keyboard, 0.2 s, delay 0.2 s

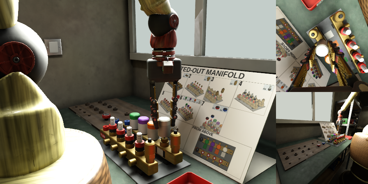R 71 231 632, 1 100 -1, -100 0 -6, 35. Base. Camera 1215, -1 22 97, 100 3 0

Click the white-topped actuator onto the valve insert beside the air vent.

> f6 x10
